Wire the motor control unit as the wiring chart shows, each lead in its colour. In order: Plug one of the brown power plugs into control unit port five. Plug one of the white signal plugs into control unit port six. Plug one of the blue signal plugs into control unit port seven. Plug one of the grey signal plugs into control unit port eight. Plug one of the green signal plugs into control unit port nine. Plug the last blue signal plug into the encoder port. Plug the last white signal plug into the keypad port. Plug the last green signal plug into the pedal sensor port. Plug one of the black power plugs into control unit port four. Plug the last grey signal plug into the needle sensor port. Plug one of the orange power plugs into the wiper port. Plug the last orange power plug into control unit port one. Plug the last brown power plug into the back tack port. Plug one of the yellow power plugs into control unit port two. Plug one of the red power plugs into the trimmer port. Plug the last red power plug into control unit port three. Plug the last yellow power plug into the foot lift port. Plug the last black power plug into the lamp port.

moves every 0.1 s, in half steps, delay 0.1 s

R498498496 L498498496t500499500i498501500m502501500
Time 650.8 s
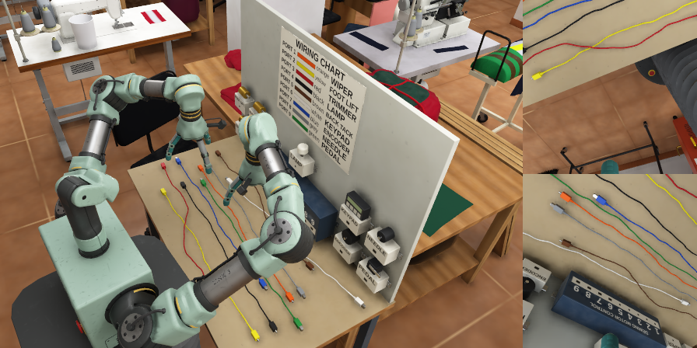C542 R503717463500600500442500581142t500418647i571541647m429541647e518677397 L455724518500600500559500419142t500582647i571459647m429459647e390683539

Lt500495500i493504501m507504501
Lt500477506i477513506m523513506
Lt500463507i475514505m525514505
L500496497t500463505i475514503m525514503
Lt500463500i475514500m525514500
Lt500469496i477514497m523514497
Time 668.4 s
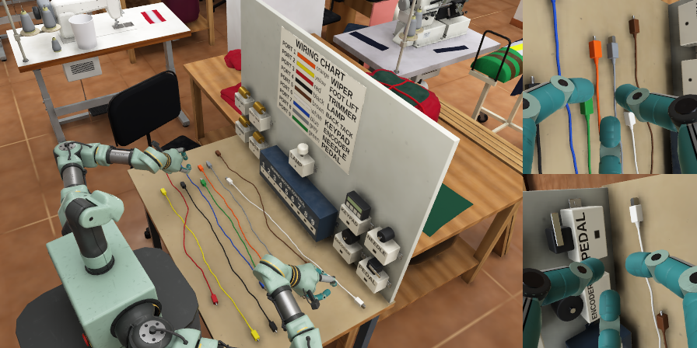C542 R558782436577561521436573522024t500486646i520511647m480511647e534753357 L432786581532563571526422558024t500513646i520489647m480489647e343748540

R495514455465492497500e497508494
R497512462467492497500e498508493
R497508468473494497500e498508496
R498506473477494498500e499504499
R496504480484496499500e499506499
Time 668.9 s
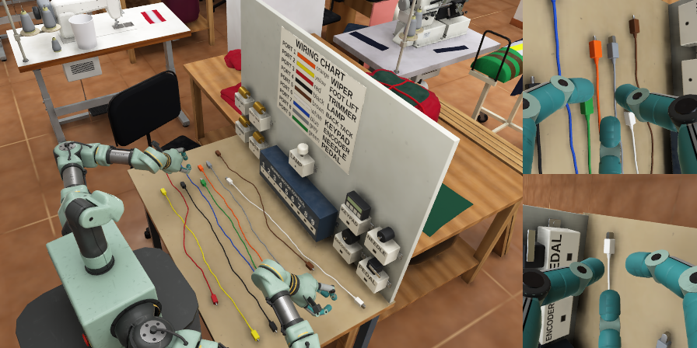C542 R558785428577563511437577501024t500486646i520511647m480511647e534754355 L432786581532563571526423558024t500513646i520489647m480489647e343748540

R498502485489496500500
R498500490493498499500
hold
hold
hold
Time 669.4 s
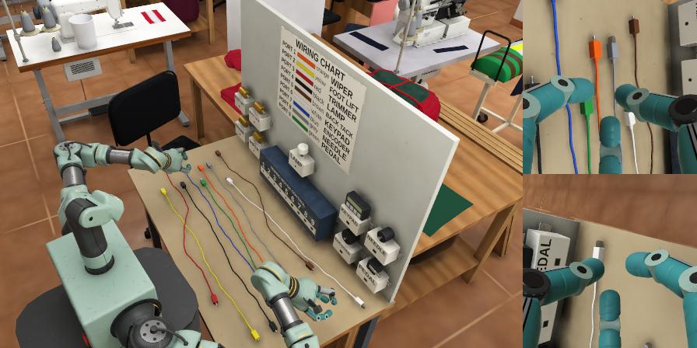C542 R558786425577563508437578493024t500486646i520511647m480511647e534754354 L432786581532563571526422558024t500513646i520489647m480489647e343748540

hold
hold
B500502500
B502510498
B505522494
B507536490
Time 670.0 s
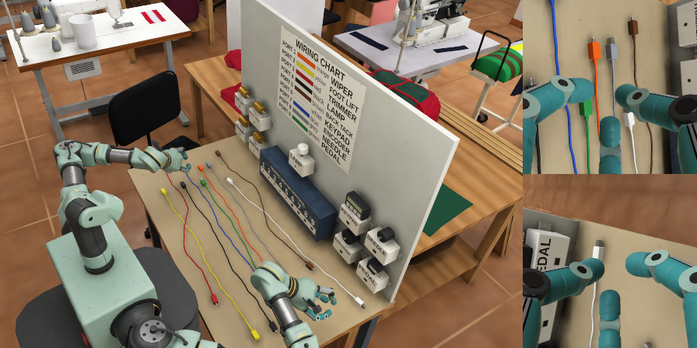C542 R557786427577563507437578494024t500486646i520511647m480511647e532754357 L432785583532563571527422557024t500513646i520489647m480489647e342748544

B509548488
B511556486
B513561485
B513562484
B512560485
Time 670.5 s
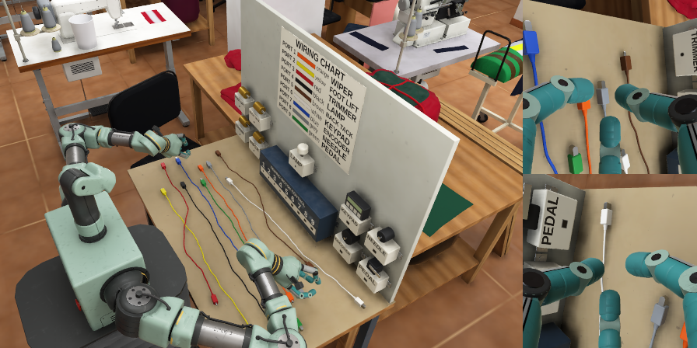C542 R547786445578563504437578496024t500486646i520511647m480511647e521754373 L429787607535563569529423556024t500513646i520489647m480489647e338748567

B511555486
B509546489
B507535491
B504522495
hold
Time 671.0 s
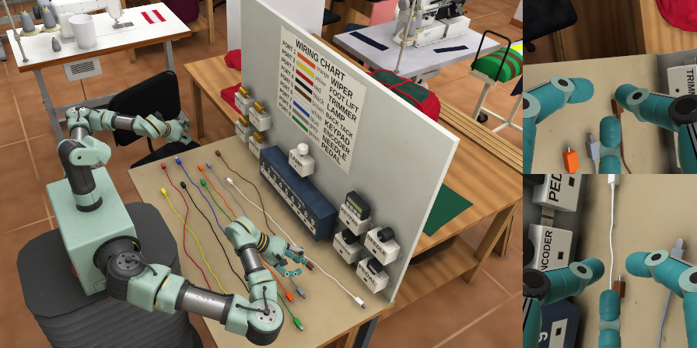C542 R538786462578563500437578499024t500486646i520511647m480511647e508754391 L427787628538563567531423555024t500513646i520489647m480489647e335748594

R501500493501500501500
hold
hold
hold
L496502504
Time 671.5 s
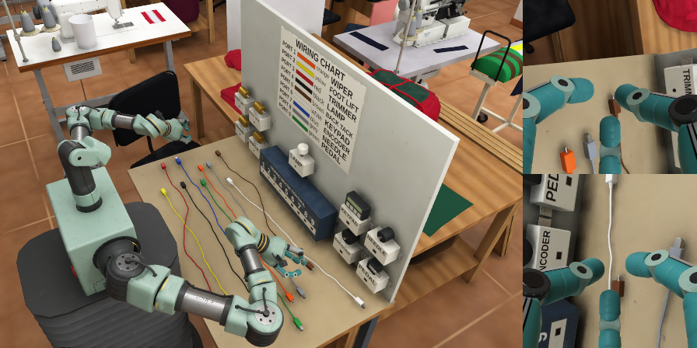C542 R538786461577563500437577499024t500486646i520511647m480511647e507754393 L428786628538563568531422555024t500513646i520489647m480489647e335748596

hold
hold
hold
R500498497501508501500 L505500486496494499500
R501500501500516503500 L510506474491488498500
